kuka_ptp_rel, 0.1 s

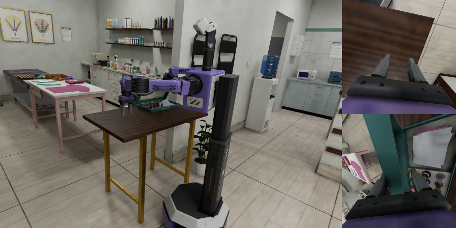R joints 106 74 72 104 -93 -74 -18, 600 -409 202, 57 -15 -81, -78 21 -58, 63. L joints 97 61 77 105 -59 -99 58, 495 280 123, 0 0 -100, 28 96 0, 49. Torso joints 770. Base. Camera -396 1362 579, 43 -85 -31, -88 -47 7

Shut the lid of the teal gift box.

R: PTP_REL {A1 -0.19, A2 1.52, A3 -0.50, A4 2.40, A5 -1.85, A6 0.43, A7 1.33}
